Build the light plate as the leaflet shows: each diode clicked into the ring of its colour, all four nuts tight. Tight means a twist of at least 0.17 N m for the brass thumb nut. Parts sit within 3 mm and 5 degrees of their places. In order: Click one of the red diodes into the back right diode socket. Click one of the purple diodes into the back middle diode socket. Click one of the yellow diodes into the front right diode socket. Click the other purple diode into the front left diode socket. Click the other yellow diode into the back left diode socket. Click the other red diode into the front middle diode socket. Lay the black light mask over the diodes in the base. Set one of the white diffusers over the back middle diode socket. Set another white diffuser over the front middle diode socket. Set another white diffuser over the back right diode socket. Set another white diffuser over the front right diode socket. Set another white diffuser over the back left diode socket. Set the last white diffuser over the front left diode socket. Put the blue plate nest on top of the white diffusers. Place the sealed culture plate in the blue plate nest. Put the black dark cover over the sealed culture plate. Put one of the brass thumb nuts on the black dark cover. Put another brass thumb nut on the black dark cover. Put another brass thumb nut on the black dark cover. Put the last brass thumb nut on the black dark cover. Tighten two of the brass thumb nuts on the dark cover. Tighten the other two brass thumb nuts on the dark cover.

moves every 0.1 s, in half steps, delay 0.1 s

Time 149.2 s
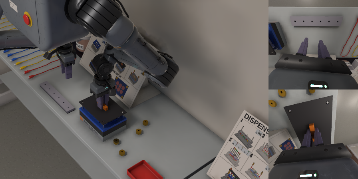C540 R481815601499600500423499436013e534726552 L438812648500600500451500587036e369732595

R500514500
R500514500
hold
R500504500
hold
hold
R500500500500500500500
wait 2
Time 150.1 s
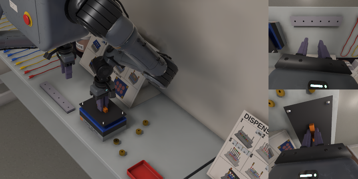C540 R481818601500600500423499436013e533727551 L438812648500600500451500587036e369732595

hold
hold
hold
hold
hold
R500500500500500500523
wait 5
R500494500
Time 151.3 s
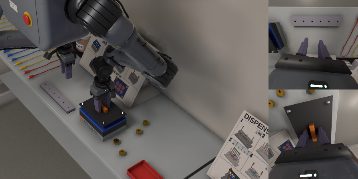C540 R481818601500600499423499436036e533727551 L438812648500600500451500587036e369732595

R502474500
R515456501500504502504
R552460503500522500500e539470492
R589476504500538498500e554458482
R605490504500546500500e550464467
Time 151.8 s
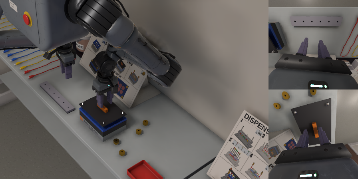C540 R486810601499600500419499442036e538724550 L438812648500600500451500587036e369732595

R607498504500548500500
R610502505500548500500
R608508506500546500500
R601526505500544500500
R583550505500538500500
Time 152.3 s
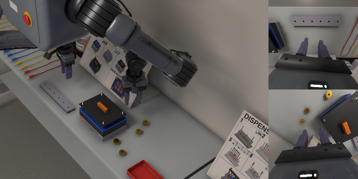C540 R516810603500600500401500483040e548716540 L438812648501600500451501587036e369732594

R549578502500522500500
R516594501
R502584500
R498560500502498498500
R498530500
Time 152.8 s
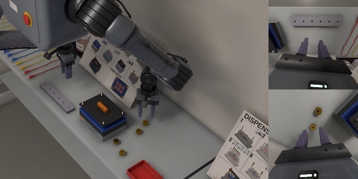C540 R528830603499600500400499501040e544721541 L438812648500600500451500587036e369732595

R498510500
hold
hold
R498514500
R500528500
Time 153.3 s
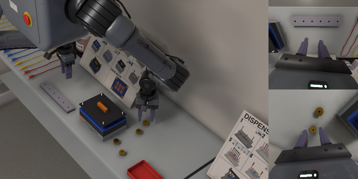C540 R528834603500600500400500501040e542722542 L438812648500600500451500587036e369732595

R500530500
R500526500500500500460
R500516500
hold
hold
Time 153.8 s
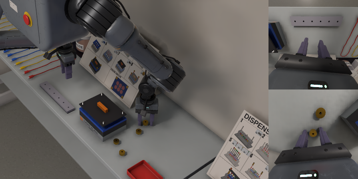C540 R528840603500600500400500501040e539725544 L438812648500600500451500587036e369732595

hold
hold
hold
hold
R500468500
R500432500
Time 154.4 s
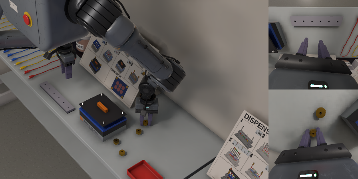C540 R528839603500600500400500501023e539725544 L438812648500600500451500587036e369732595

R502406500
R496394501
R477398509498490500500e528470498
R455414518498476500500
R425446532498460500500
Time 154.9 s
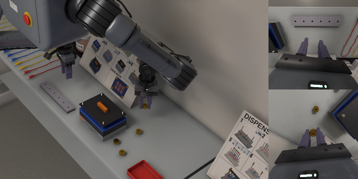C540 R524814605500600501400500495023e547718538 L438812648501600500451501587036e369732595

R402478541498446500500
R389494544500440500500
R391496544500440500500
R393496543500440500500e453504586
R395496545500442500500e455486596
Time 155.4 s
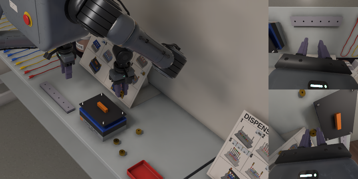C540 R500809614500600500413500451023e540719556 L438812648500600500451500587036e369732595

R412496537500452500500e460482582
R436498526500466500500e465492557
R464500512500480500500
R485498505500492500500
R497498503
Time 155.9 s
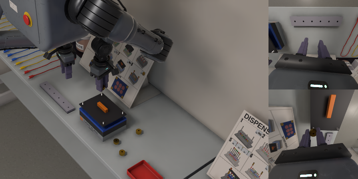C540 R479808623500600500439500421023e530717574 L438812648500600500451500587036e369733595

hold
hold
R500516500
R500530500
R500528500
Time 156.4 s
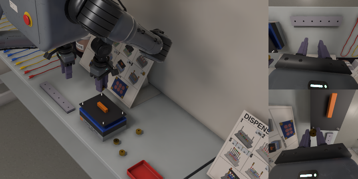C540 R479810623500600500439500421023e529718574 L438812648500600500451500587036e369733595

R500518500
R500512500
R500512500
R500512500
R498510500500506502500
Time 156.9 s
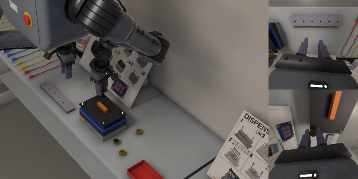C540 R479815623500600500439500421023e528719574 L438812648500600500451500587036e369733595

R500504500500546500500
R500502500500590500500
R500502500500610500500
R500502500500614500500
R500502500500614500500e479530470
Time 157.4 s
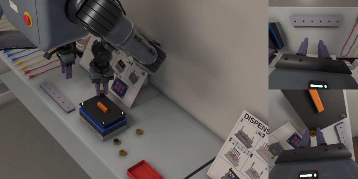C540 R479816623500600500406500465023e524725569 L438812648500600500451500587036e369733595

R500502500500612500500
R500502500500612500500
R500502500500614500500
R500502500500614502500
R500500500502606502500e445538452
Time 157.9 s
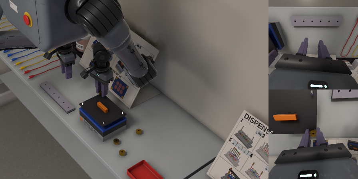C540 R479816623500600500433500574023e517734560 L438812648500600500451501587036e369733595

R500502500500566500500
R500502500500524500500
hold
Re495502495
hold
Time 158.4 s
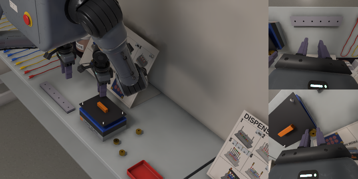C540 R479816623500600500467500594023e509739554 L438812648500600500451500587036e369732595

hold
R500502500500500500515
R500502500500500500508
hold
hold
hold
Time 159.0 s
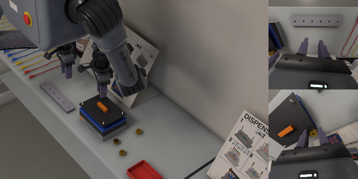C540 R479816623500600500467500594036e508739553 L438812648500600500451500587036e369732595

hold
R500498500500498500508
R502486498e491506494
R503474497e478510490
R502470500502498502500e458514486
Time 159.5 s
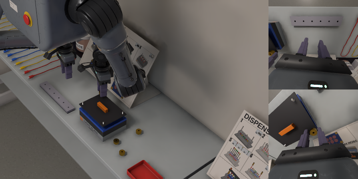C540 R479814623500600500466500594031e507740553 L438812648500600500451500587036e369732595

R501468506e407528467
R528478478500486498500e390530444
R564492437498468498500e421520429
R592498421498458498500e454512430
R596500422500454498500e472506436
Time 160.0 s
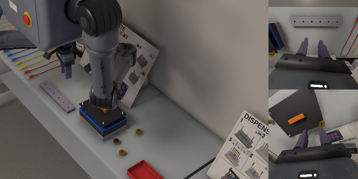C540 R486808617499600501455499589039e487746541 L437812648500600500451500587036e369733595

R590502425500454498500e480504445
R592502425500456498500e482502453
R589514428500456498500e511500448
R582532433500456498500e559496432
R561556452500468498500e603486419
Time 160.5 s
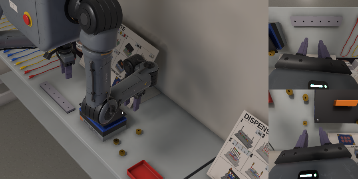C540 R514811595499600500419499559039e483746526 L438812648500600500451501587036e369732594

R530580477500486500500
R510590490
R503582495502500500500
R500560498
R498528500
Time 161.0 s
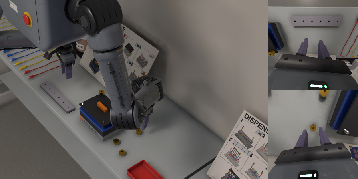C540 R521832589500600500414500550039e506742513 L438812648500600500451500587036e369732595

R497506503
hold
hold
R500514500
R500528500
R500532500
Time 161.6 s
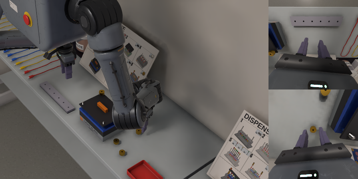C540 R520835589500600500414500550039e508742513 L438812648500600500451500587036e369732595

R498526500500500500461
R498514502
R500504502
hold
hold
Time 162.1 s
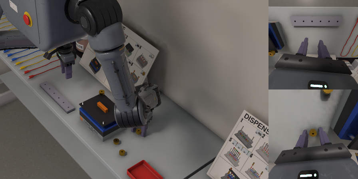C540 R520840590500600500414500550039e509742515 L438812648500600500451500587036e369732595

hold
hold
hold
R500470500
R498436500
R500410500
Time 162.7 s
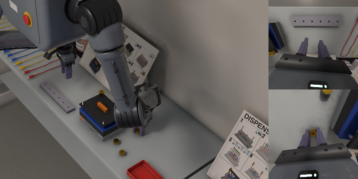C540 R520840590500600500414500550024e509742514 L438812648500600500451500587036e369733595

R496398501
R489402506
R481414508498496500500e367524565
R463440510498476498500e367512559
R437468513498452498500e414500527
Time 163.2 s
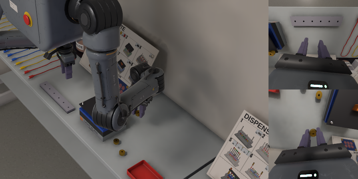C540 R518812591500600501413499549024e488746519 L438812648500600500451501587036e369732595

R423484521498438498500e465498497
R414494527498436500500e494498483
R406500528500436500500e511498483
R403502527500436500500e518500490
R406500528500434502500e518502506
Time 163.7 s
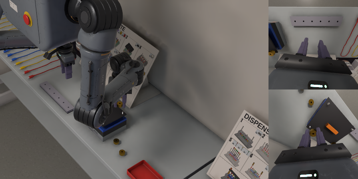C540 R496808597500600500400500497024e478746519 L438812648500600500451500587036e369732595

R404500529500434502500e513502524
R406502530500436500500e512504528
R406502528500436500500e508504535
R415500524500442502500e502502540
R431500521500452502500e502500536
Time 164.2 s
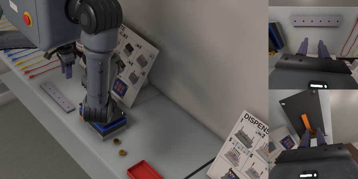C540 R470808604501600500421501439024e482746525 L438812648500600500451500587036e369733595

R456500514500470502500e498500521
R479500507500486502500e499500506
R492500502
hold
R500500500500500500500
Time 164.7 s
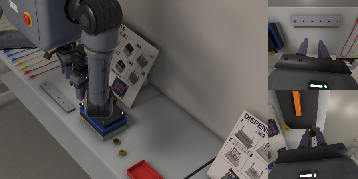C540 R460808607500600500439500421024e482746530 L438812648500600500451500587036e369732595

R502500500
hold
R500512500
R500528498
R504530499
R502522500500500500500
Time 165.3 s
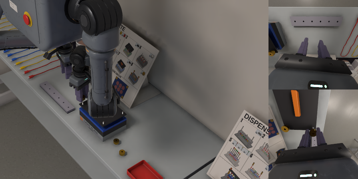C540 R459811607500600500439500421024e487746531 L438812648500600500451500587036e369732595

R498516500
R500514500500502500500
R502510500500534500500
R502504500500580500500
R502502500500606500500
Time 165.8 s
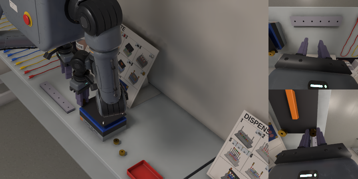C540 R460816607500600500431500427024e492746532 L438812648500600500451500587036e369732595

R502502500500612500500
R502502500500614500500
R502502500500614500500
R502502500500614500500
R502502500500614500500
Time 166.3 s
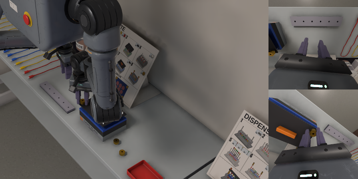C540 R460816607500600500403500522024e489746525 L438812648500600500451501587036e369732595

R502502500500614500500
R502502498500612500500
R502500498500580500500
R502500498500534500500
hold
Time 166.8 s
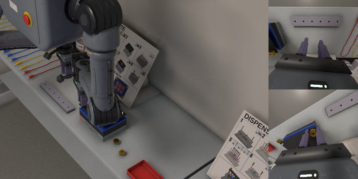C540 R460816607500600500464500593024e486746522 L438812648500600500451500587036e369732595

hold
R502502500500500500515
R502502500500500500508
hold
hold
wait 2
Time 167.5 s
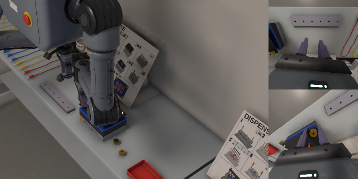C540 R460816607500600500467500594039e486746522 L438812648500600500451500587036e369732595

hold
hold
R502490498500500500508
R505466493
R516452480500496500500
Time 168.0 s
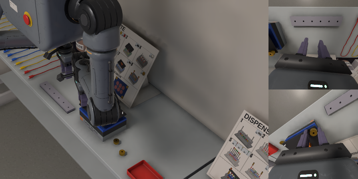C540 R460814607500600500467500594032e486746521 L438812648500600500451500587036e369732595

R543466452500490500500
R568486424500484500500
R579498411498480498500
R577502412498482498500
R576502414500482500500
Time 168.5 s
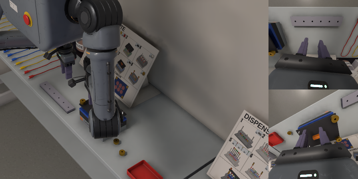C540 R476808590500600499455501589040e489743504 L438812648500600500451501587036e369732594

R577500412500482500500
R578500414500482500500
R577508418500482498500
R571526421500482498500e441476474
R562548434500484498500e471488490
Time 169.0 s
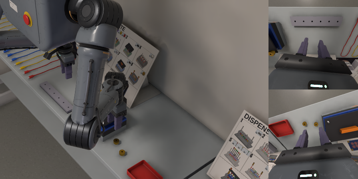C540 R495809568500600500442500581040e473732483 L438812648500600500451501587036e369732594

R538580459500492500500e522500495
R515598483e554510503
R507586494
R502562500
R498530500
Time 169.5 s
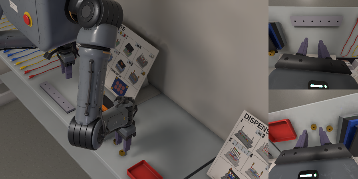C540 R504831558500600500436500577040e477733483 L438812648500600500451500587036e369732595

R498508500
hold
hold
hold
R498514500
R496530501
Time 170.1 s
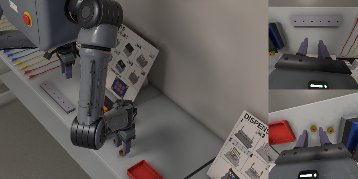C540 R504833559500600500436500577040e479734484 L438812648500600500451500587036e369732595

R498532502
R500526500500500500460
R500516500
hold
hold
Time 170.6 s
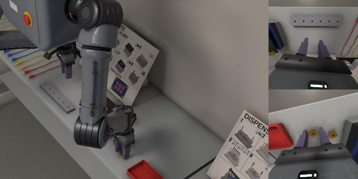C540 R503840559500600500436500577039e480735487 L438812648500600500451500587036e369732595

hold
hold
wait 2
R500466500
R500430500
R500406498
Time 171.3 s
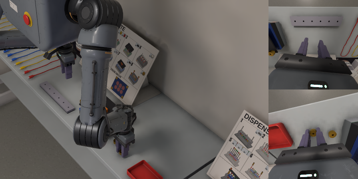C540 R503837559500600500436500577024e480735486 L438812648500600500451500587036e369732595

R498394500
R492406510500496500500
R483428518498484500500
R478454523498454500500
R476474523500422500500
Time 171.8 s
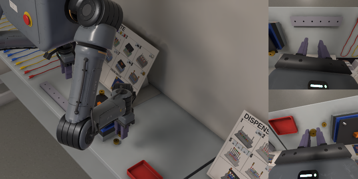C540 R501813561500600500432500573024e469731482 L438812648500600500451501587036e369732595

R475486526500408502500
R470492531500408502500
R463496537500408502500
R466496534500408500500
R465498536500408500500
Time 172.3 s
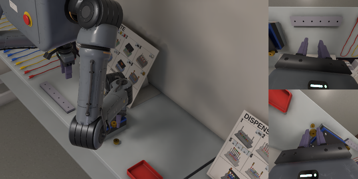C540 R494808568500600500400500500024e479734485 L438812648500600500451500587036e369732595

R463498537500410500500
R466498534500414502500
R471498529498426502500
R479500517498454500500
R491500508500480500500
